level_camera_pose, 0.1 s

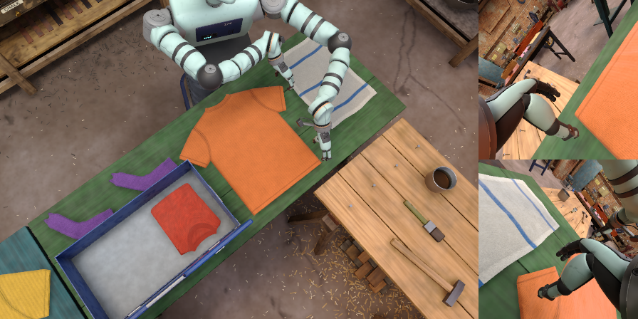R 214 1369 797, -1 100 0, 69 0 -73, 66, tips 12 0 104, 18 78 105, 3 78 105. L 345 1365 486, 0 100 0, -41 0 91, 66, tips 13 0 104, 18 -79 105, 4 -78 105. Base. Camera 1470, 2 95 31, 100 -2 0
R554842449499600500569500427066t500500500i500500500m500500500 L586841371500600500459500591066t500500500i500500500m500500500 B500500500

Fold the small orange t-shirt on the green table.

R553846449499600500569501428066 L585845372500600500456500590065t500500501m500499500
